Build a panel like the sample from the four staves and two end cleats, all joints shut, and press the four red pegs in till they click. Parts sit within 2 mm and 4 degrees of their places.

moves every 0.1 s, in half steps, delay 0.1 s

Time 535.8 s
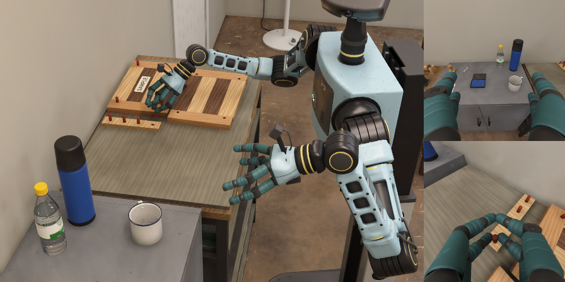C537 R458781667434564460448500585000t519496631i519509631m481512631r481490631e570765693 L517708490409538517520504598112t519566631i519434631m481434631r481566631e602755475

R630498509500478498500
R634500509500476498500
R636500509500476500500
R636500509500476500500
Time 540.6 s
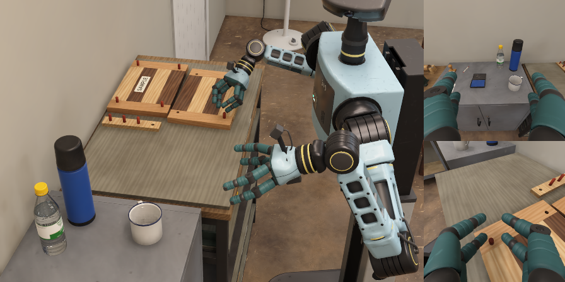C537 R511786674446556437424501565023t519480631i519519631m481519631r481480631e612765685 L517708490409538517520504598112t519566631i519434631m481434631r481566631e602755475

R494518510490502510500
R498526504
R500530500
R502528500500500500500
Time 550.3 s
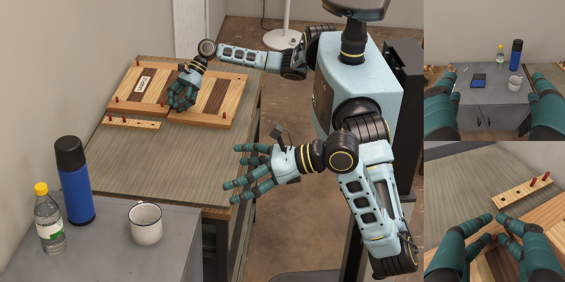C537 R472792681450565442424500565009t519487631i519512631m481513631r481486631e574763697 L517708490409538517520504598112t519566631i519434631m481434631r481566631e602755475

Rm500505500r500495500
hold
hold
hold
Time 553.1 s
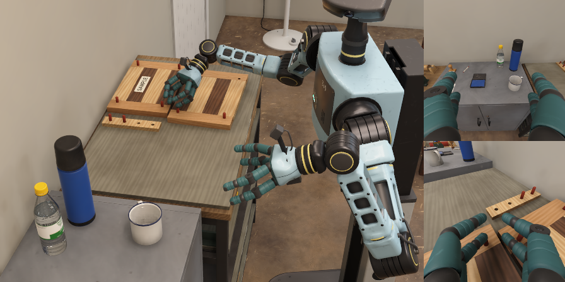C537 R469788685443547433424501565023t519481631i519519631m481520631r481480632e572765694 L517708490409538517520504598112t519566631i519434631m481434631r481566631e602755475

R431466476510518494500r500501499
R403488466512526490500
R381502461512532486500r500502499
R371508459512534486500
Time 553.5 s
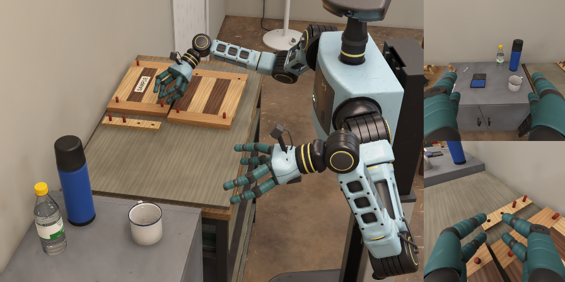C537 R459782682439552440430500571023t519481631i519519631m481520631r481480632e565763694 L517708490409538517519504598112t519566631i519434631m481434631r481566631e602755475

R371508459514536486500
R385506463512532488500
R409504470510526490500
R439502480508518492500
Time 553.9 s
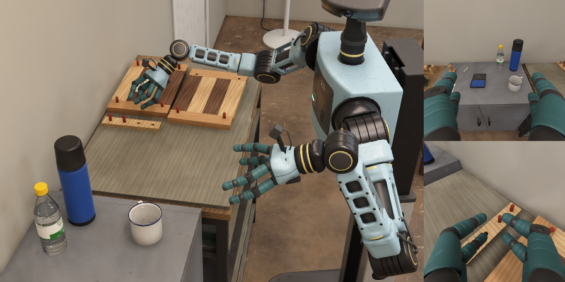C537 R436784676434561456445501584023t519481631i519519631m481520631r481481631e546758686 L517708490409538517519504598112t519566631i519434631m481434631r481566631e602755475

R468500489
hold
hold
hold
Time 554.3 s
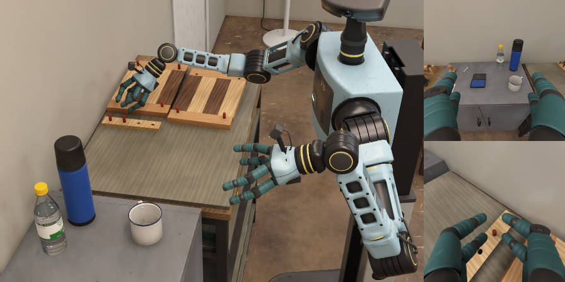C537 R430784674434564462450500587023t519481631i519519631m481520631r481481631e542756684 L517708490409538517519504598112t519566631i519434631m481434631r481566631e602755475

hold
R490518492500502502500
R480536485
R478550485
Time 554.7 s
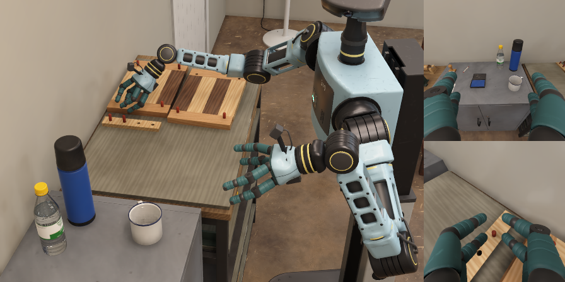C537 R429786673433564462451500587023t519481631i519519631m481520631r481481631e542756683 L517708490409538517519504598112t519566631i519434631m481434631r481566631e602755475

R484550488
R494536494
R500518498
hold
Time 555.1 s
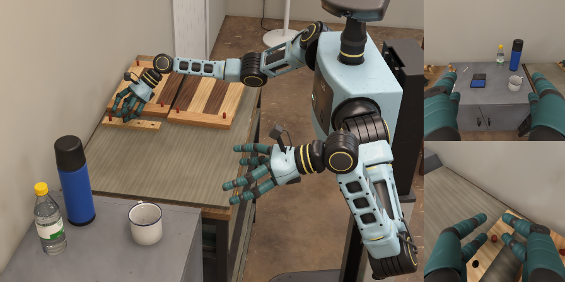C537 R426793671433564463451500587023t519481631i519519631m481520631r481481631e539757679 L517708490409538517519504598112t519566631i519434631m481434631r481566631e602755475

hold
R502500500
hold
Rt500506500i500494500m500494500r500505500
hold
Rt500506500m500494500r500505500
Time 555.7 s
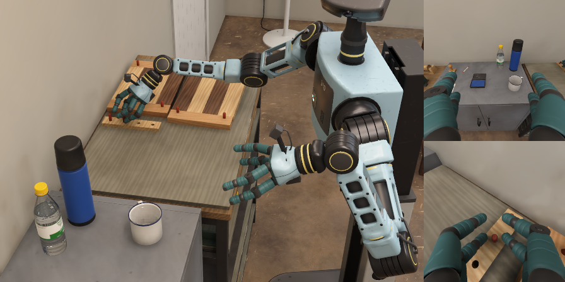C537 R426794671433564463451500587018t519483631i519517631m481518631r481482631e539757679 L517708490409538517520504598112t519566631i519434631m481434631r481566631e602755475

Rt500506500i500494500m500494500r500505500
Rt500506500i500494500m500494500r500505500
Rt500506500i500494500m500494500r500505500
Rt500506500i500494500m500494500r500506500
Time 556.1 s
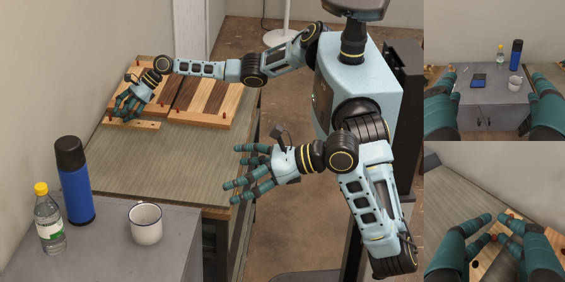C537 R426794671433564463451500587006t519490631i519511631m481512632r481487631e539757679 L517708490409538517520504598112t519566631i519434631m481434631r481566631e602755475

Rt500503499m500498499r500502499
Rt500503498i500495498m500493497r500507497
Rt500505497i500491495m500488494r500512495
Rt500502498i500496497m500493497r500506497
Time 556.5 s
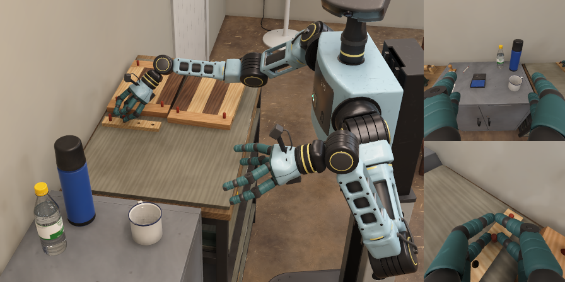C537 R426794671433564463451500587000t519494631i519507631m481510632r481488632e539757679 L517708490409538517520504598112t519566631i519434631m481434631r481566631e602755475

Rt500502499i500497498
hold
hold
hold
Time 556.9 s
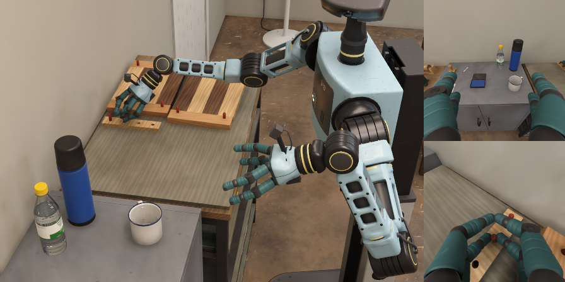C537 R426794671433564463451500587000t519494630i519507631m481510632r481488631e539757679 L517708490409538517520504598112t519566631i519434631m481434631r481566631e602755475

hold
R502482500
R502464500
R504442502
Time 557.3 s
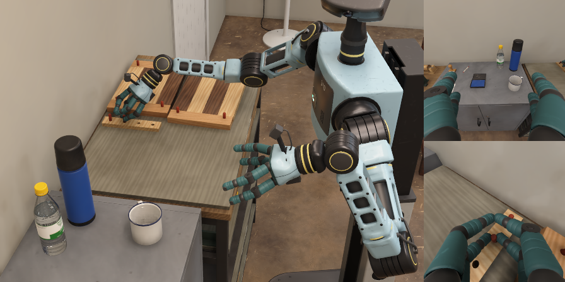C537 R426793671433564463451500587000t519494630i519507631m481510632r481488631e539757679 L517708490409538517520504598112t519566631i519434631m481434631r481566631e602755475

R508430508500502500500
R521438525500504500500
R535456545500506500500
R554476571498508500500
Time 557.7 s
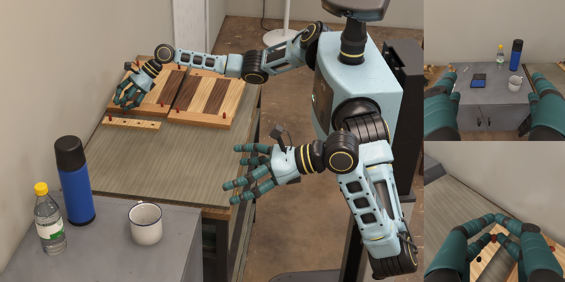C537 R429782674432564464453500588000t519494630i519507631m481510632r481488631e542756684 L517708490409538517520504598112t519566631i519434631m481434631r481566631e602755475

R568488588498512500500e567508558
R579496600500512500500
R585498606500514500500
R585500608500514500500
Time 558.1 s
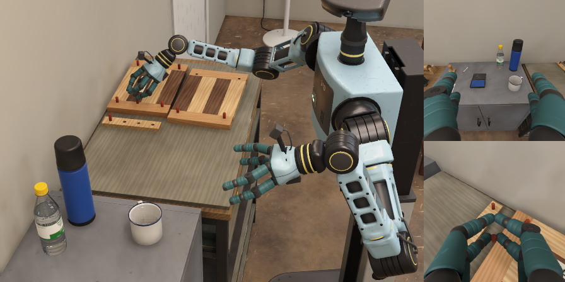C537 R439781688430564468458500591000t519494630i519507631m481510632r481488631e550757691 L517708490409538517520504598112t519566631i519434631m481434631r481566631e602755475

R585500608500514500500
R585498608500514500500
R585498608500514500500
R585498610500514500500
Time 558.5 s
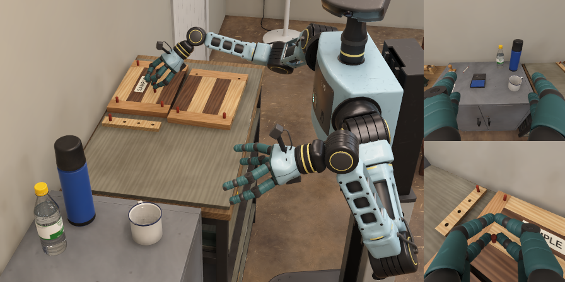C537 R452781705428564474466500594000t519494630i519507631m481510632r481488631e564757699 L517708490409538517520504598112t519566631i519434631m481434631r481566631e602755475

R585500610500514498500
R585500610500514498500
R585500610500514498500
R585500610500516500500
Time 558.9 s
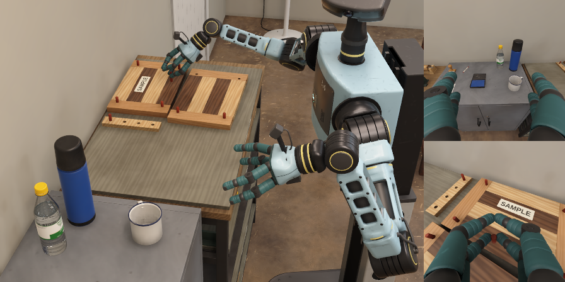C537 R466781723426564479473501596000t519494630i519507631m481510632r481488631e574756703 L517708490409538517520504598112t519566631i519434631m481434631r481566631e602755475

R585502608502516500500
R576504598502514500500
R568508586500512498500
R548520561500508498500
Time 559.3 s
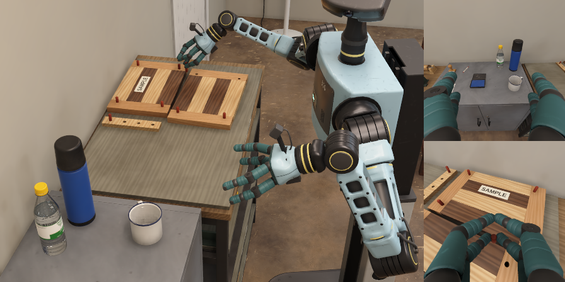C537 R479781740424564485481500598000t519494630i519507631m481510632r481488631e581756704 L517708491409538517520504598112t519566631i519434631m481434631r481566631e602755475

R531532537500506498500t500501499i500497498
R516530518
hold
Rt500502500i500497499
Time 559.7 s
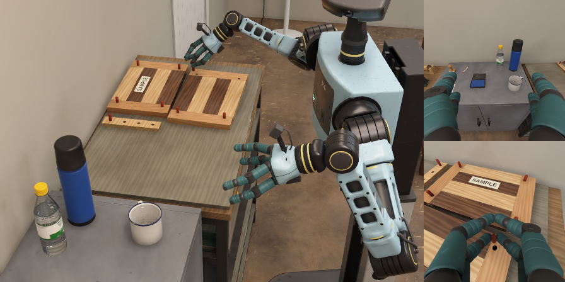C537 R484785747425564487484501599000t519493630i519507630m481510632r481488631e583756704 L517708491409538517520504598112t519566631i519434631m481434631r481566631e602755475

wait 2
Rt500502499
R506500500
R514504500
R520508500502500502500
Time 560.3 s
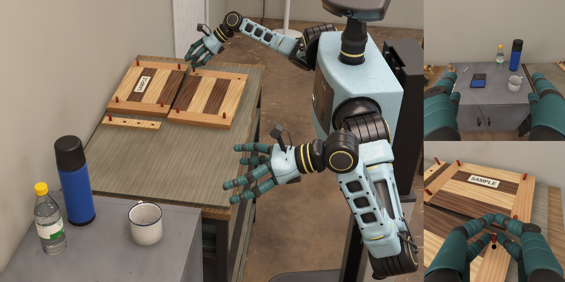C537 R484786747425565488484500599000t519494630i519507630m481510632r481488631e583756703 L517708491409538517520504598112t519566631i519434631m481434631r481566631e602755475

R518512500
R512518500
R504520500
R502522500
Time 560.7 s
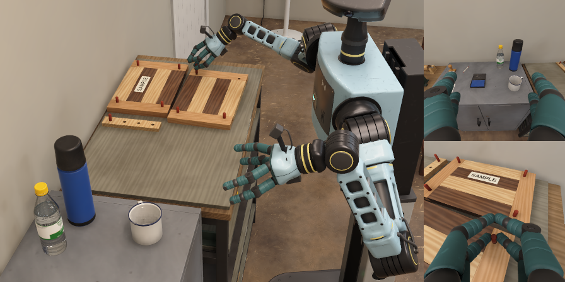C537 R487788747424564488484499599000t519494630i519507630m481510632r481488631e585758702 L517708490409538517520504598112t519566631i519434631m481434631r481566631e602755475

R502524498
R502522498
hold
hold
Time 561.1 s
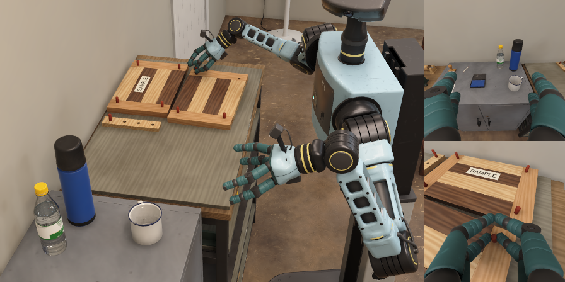C537 R486792747424564488484499599000t519494630i519507630m481510632r481488631e584759702 L517708491409538517520504598112t519566631i519434631m481434631r481566631e602755475

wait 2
Rr500506498
Rt500498500i500500499m500498498r500503498
Rt500491500i500507500m500504499r500497499
Rt500488501i500512501m500509500r500493500
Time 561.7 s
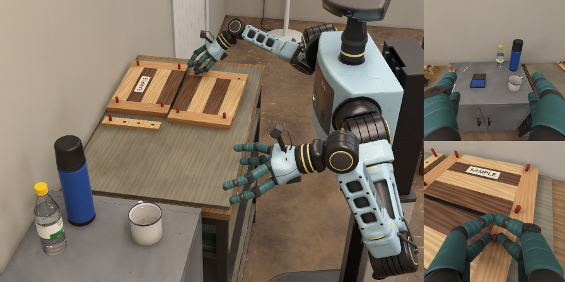C537 R486792747424564488484499599000t519493630i519508630m481511631r481488631e584759701 L517708491409538517520504598112t519566631i519434631m481434631r481566631e602755475

Rt500489501m500509500r500493500
hold
Rm500503500
hold
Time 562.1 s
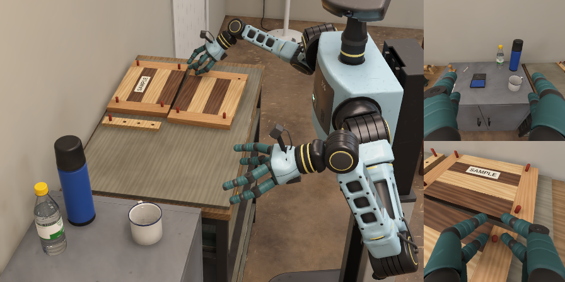C537 R486792747424564488484499599022t519481631i519519631m481519631r481481631e584759701 L517708491409538517520504598112t519566631i519434631m481434631r481566631e602755475

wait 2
R502482500
R502466500
R502462504498500506500
R504470510496500512500
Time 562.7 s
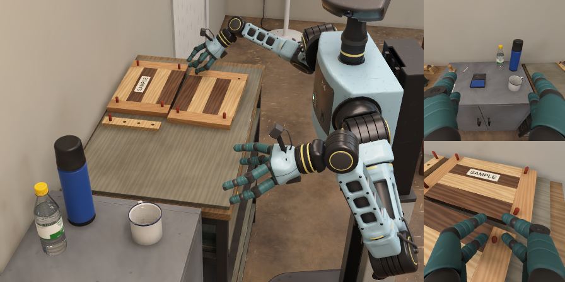C537 R486789747424564488484499599023t519481631i519519631m481519631r481481631e585758702 L517708491409538517519504598112t519566631i519434631m481434631r481566631e602755475

R504482518495500522500
R505492522495500528500
R505502522495500528500
R502506518497500522500
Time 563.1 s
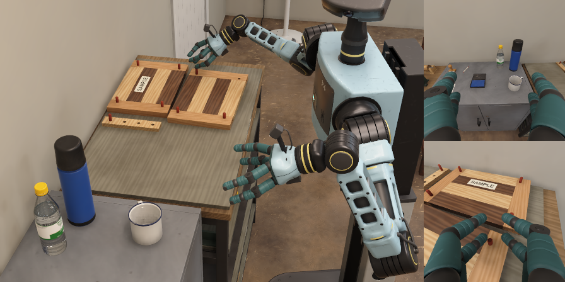C537 R487786750416553486484500599023t519481631i519519631m481519631r481481631e583760700 L517708491409538517520504598112t519566631i519434631m481434631r481566631e602755475

R502516510498500514500
R502524506
R502528502
R502526500
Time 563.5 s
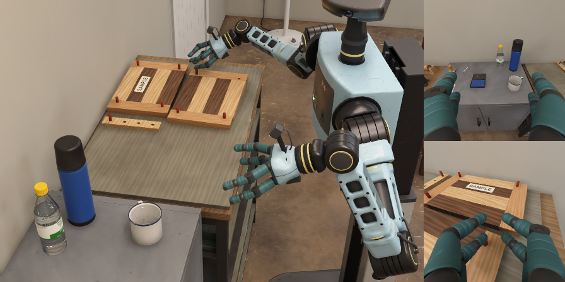C537 R487789752413547486484500599023t519481631i519519631m481519631r481481631e581761699 L517708490409538517520504598112t519566631i519434631m481434631r481566631e602755475

R502524498
Rr500499501
hold
hold
R500500504r500497502
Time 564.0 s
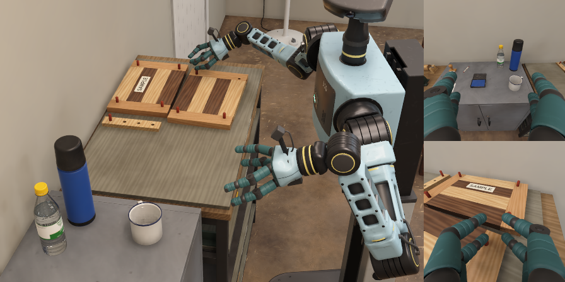C537 R487789751413546486484500599023t519481631i519519631m481519631r481483630e581761699 L517708489409537517519503598112t519566631i519434631m481434631r481566631e602755475

R500480502
R494458496r500496503
R486444486500502500500r500497502e518492508
R469450461502506498500r500499500e516498500
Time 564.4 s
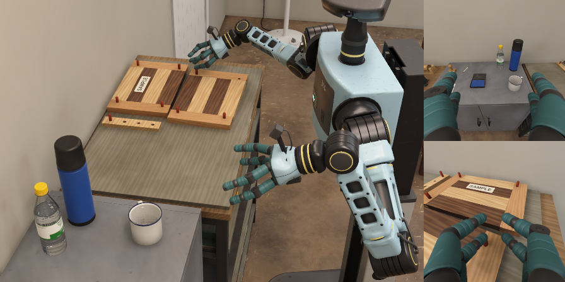C537 R487787752413547486484501599023t519481631i519519631m481519631r481480632e582761699 L517708491409538517520504598112t519566631i519434631m481434631r481566631e602755475

R452470437502508496500r500501499
R434488418502510494500r500502499
R422498406500510494500
R413502400500512494500
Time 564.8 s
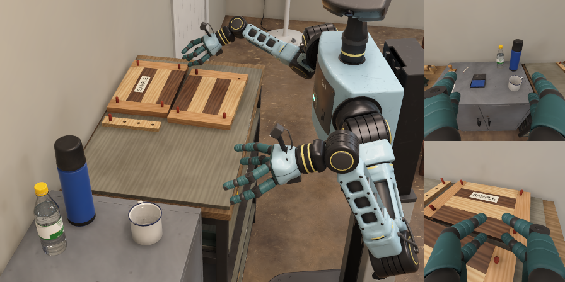C537 R480781744414550490488500599023t519481631i519519631m481519631r481480632e584762699 L517708490409538517519504598112t519566631i519434631m481434631r481566631e602755475

R411502398500512494500
R411502396500512494500
R411500396500512494500
R411500396500512494500
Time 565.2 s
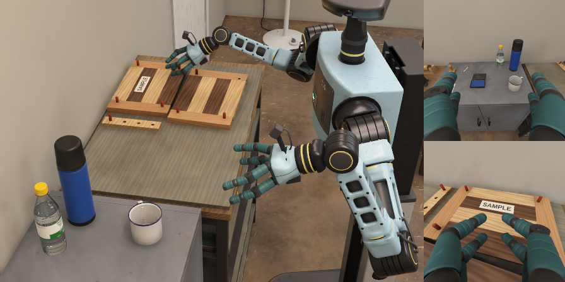C537 R465782728416553496495500600023t519481631i519519631m481519631r481480632e580763697 L517708491409538517519504598112t519566631i519434631m481434631r481566631e602755475

R411500396500514494500
R411502396500514494500
R411502396500514492500
R411502396500512492500
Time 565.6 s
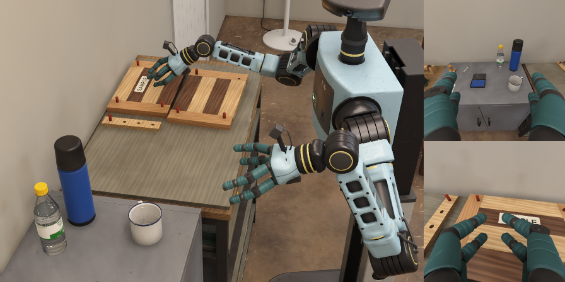C537 R450783711418557502503500600023t519481631i519519631m481519631r481480632e569765692 L517708490409538517519504598112t519566631i519434631m481434631r481566631e602755475

R411502396500512492500
R411502396500512492500
R411500396500514494500
R415500400500512494500
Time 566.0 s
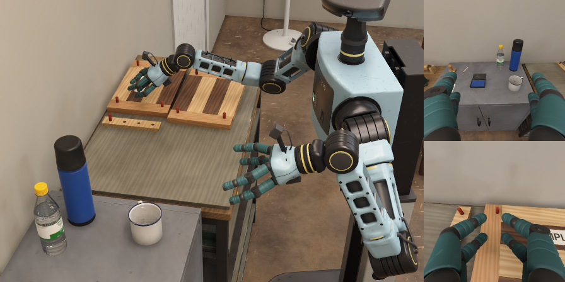C537 R435784694421561508510500599023t519481631i519519631m481519631r481480632e553766682 L517708490409538517519504598112t519566631i519434631m481434631r481566631e602755476

R422500406500512494500
R436500422500510494500
R453500441
R473500467500504498500
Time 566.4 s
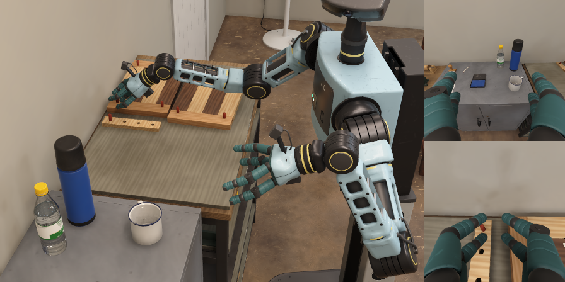C537 R420784678424564513518500598023t519481631i519519631m481519631r481480632e537761668 L517708490409538517519504598112t519566631i519434631m481434631r481566631e602755476

hold
hold
R502500500
hold
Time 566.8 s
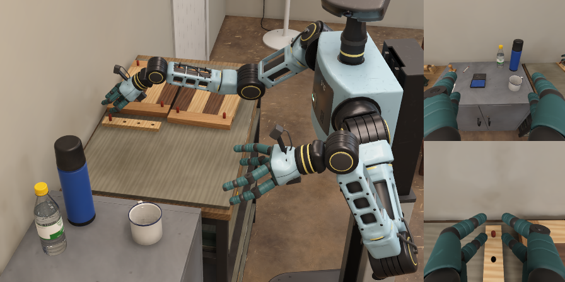C537 R418785675425564514519500598023t519481631i519519631m481519631r481480632e535760666 L517708490409538517519504598112t519566631i519434631m481434631r481566631e602755476

hold
R488518500
R476534501
R476548501
R484550500
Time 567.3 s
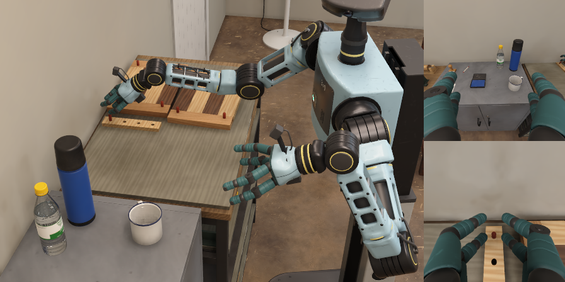C537 R415788675425564514519500598023t519481631i519519631m481519631r481480632e533758664 L517708490409538517519504598112t519566631i519434631m481434631r481566631e602755476

R494536500
hold
R502506502
hold
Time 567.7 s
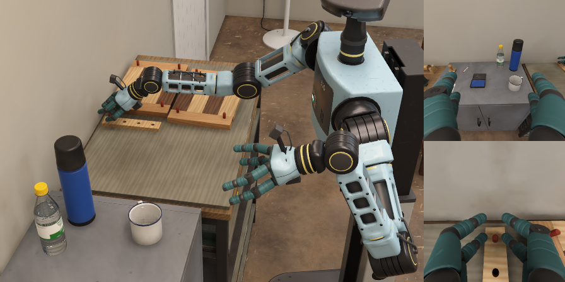C537 R414794675425564514519500598023t519481631i519519631m481519631r481480632e532757663 L517708490409538517519504598112t519566631i519434631m481434631r481566631e602755476

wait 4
R502498502
hold
hold
R502498502t500506500i500494500m500495500r500506500
hold
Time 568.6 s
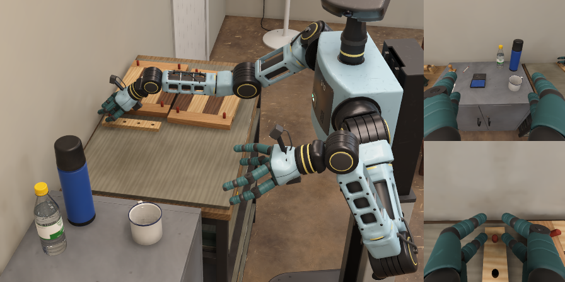C537 R414794675425564514519500598021t519481631i519519631m481519631r481481632e532757663 L517708490409538517520504598112t519566631i519434631m481434631r481566631e602755476

Rt500506500i500494500m500495500r500506500
Rt500506500i500494500m500495500r500506500
Rt500506500i500494500m500495500r500506500
Rt500506500i500494500m500495500r500506500
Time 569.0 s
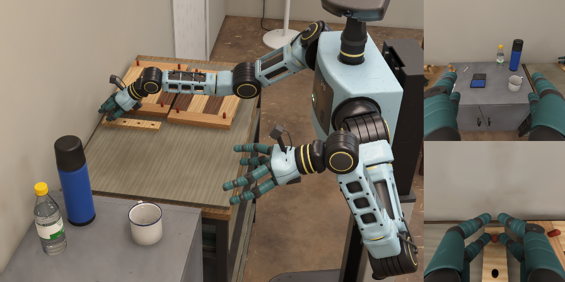C537 R414794675425564514519500598008t519489631i519512631m481514631r481488632e532757663 L517708490409538517520504598112t519566631i519434631m481434631r481566631e602755476

Rt500506500i500494500m500497500
Rt500502499i500498499m500497499r500504498
Rt500503498i500494497m500492497r500508496
Rt500506496i500490494m500487494r500513493
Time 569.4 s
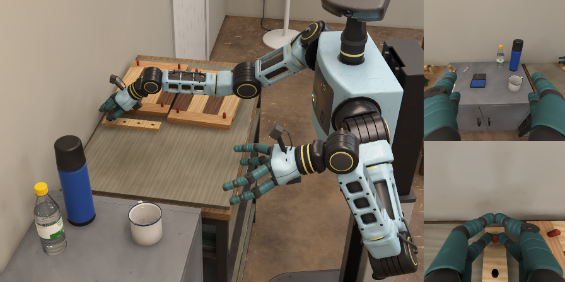C537 R414794675425564514519500598000t519493631i519508632m481512632r481490632e532757663 L517708490409538517519504598112t519566631i519434631m481434631r481566631e602755476

Rt500507496i500488494m500486493r500515493
Rt500501500i500497499m500494498r500506498
Rt500501500
Rt500500499i500498499
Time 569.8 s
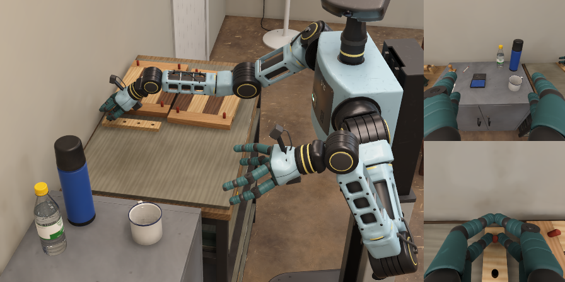C537 R414794675425564514519500598000t519494630i519506630m481512631r481491631e532757663 L517708490409538517520504598112t519566631i519434631m481434631r481566631e602755476

Rt500501499
R504490502
R504474502
R504452502
R506434504500502500500t500502500i500497499
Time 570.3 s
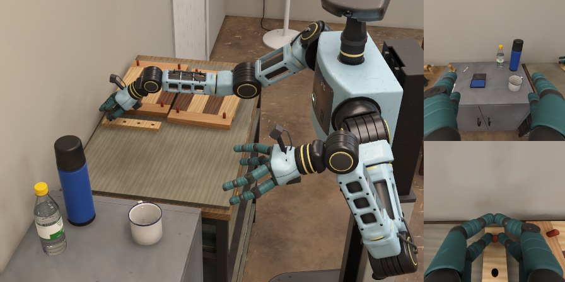C537 R414792675425564514519500598000t519493630i519506630m481512632r481490631e532757664 L517708490409538517520504598112t519566631i519434631m481434631r481566631e602755476

R518432512500506500500e506502518
R541446525500514500500
R567468540500522500500t500502499
R591484556500532500500
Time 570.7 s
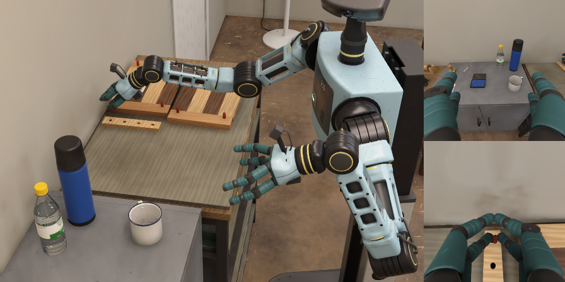C537 R416783676425564517522500598000t519493631i519507630m481512632r481490631e533758666 L517708490409538517520504598112t519566631i519434631m481434631r481566631e602755476

R610494565500538500500
R618498571500542500500
R622500573500544500500e577546524
R622500573500544498500e575538522
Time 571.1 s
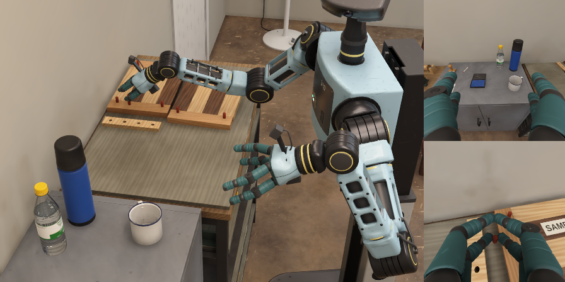C537 R432781686429564530539500592000t519493630i519507630m481512632r481490631e545767670 L517708490409538517520504598112t519566631i519434631m481434631r481566631e602755476

R622502573500544498500e573532520
R622500573500544498500e570528514
R622500573500546500500e568526510
R622500573500546500500e566524508
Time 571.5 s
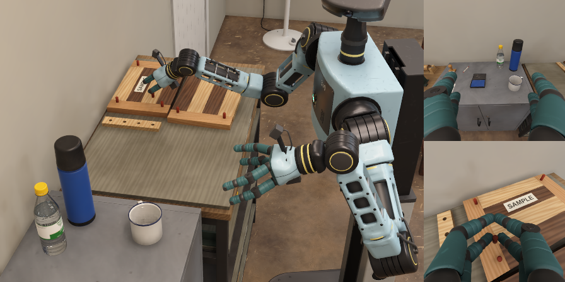C537 R452781698439564546560500580000t519493630i519507630m481512632r481490631e557773674 L517708490409538517520504598112t519566631i519434631m481434631r481566631e602755476

R624502573500546498500e564520506
R624502573500544498500e562516504
R624502573500544498500e562514500
R622500573502544498500e560512499
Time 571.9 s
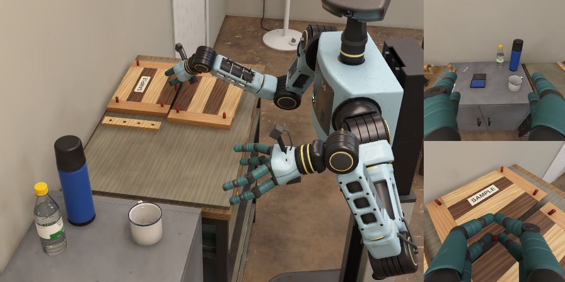C537 R472781710451565559578501563000t519493630i519507630m481512632r481490631e568776675 L517708490409538517520504598112t519566631i519434631m481434631r481566631e602755475

R622500573502546498500e556508499
R622500573502546498500e554506497
R622502573500546498500e552506497
R624500573500544500500e550506495
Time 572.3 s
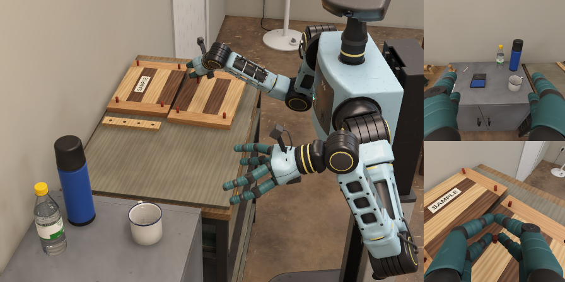C537 R492780721467565569590500543000t519493630i519507630m481512632r481490631e578778675 L517708490409538517520504598112t519566631i519434631m481434631r481566631e602755475

R624502573500544500500e546504495
R624500573500544498500e544502493
R618502569500544498500e536500495
R608504563500540498500e532500495
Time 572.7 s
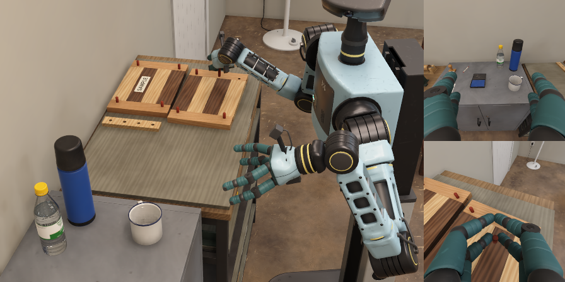C537 R512780733484565575598501520000t519493630i519507630m481512632r481490631e586779674 L517708490409538517520504598112t519566631i519434631m481434631r481566631e602755475

R587514550500532498500
R559528535502522498500
R534530519
R516524510
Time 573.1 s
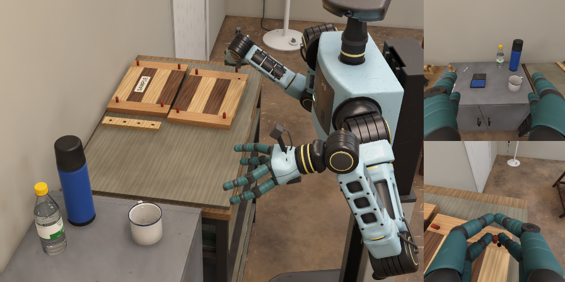C537 R527782742499565576600500501000t519493630i519507630m481512632r481490631e591779673 L517708490409538517520504598112t519566631i519434631m481434631r481566631e602755475

R506512504500502500500
hold
hold
hold
